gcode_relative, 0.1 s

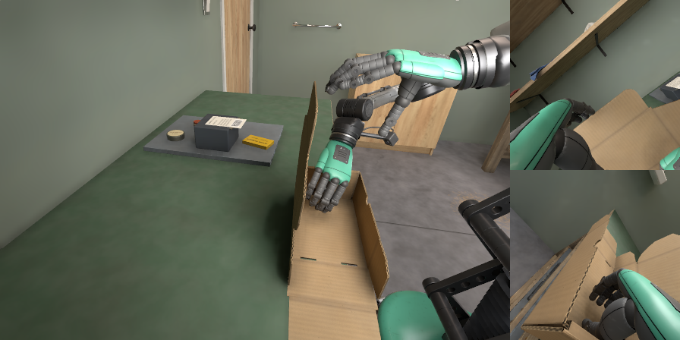R 513 -21 25, 29 0 -96, 9 100 2, 30, tips 16 25 125, 21 69 125, 4 70 125, -13 70 121, -27 72 109. L 496 52 274, 58 -7 -81, -81 10 -58, 96, tips 15 12 123, 21 -106 124, 4 -106 125, -13 -107 122, -28 -102 104. Base. Camera 620 532 425, 9 -85 -51, -99 -11 2

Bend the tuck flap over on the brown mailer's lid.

T1 G91 G1 X-0.3 Y0.0 Z-6.3 A0.0 B0.0 C0.0 S29.6
T1 M100 (thumb) -0.5 -1.0 0.1
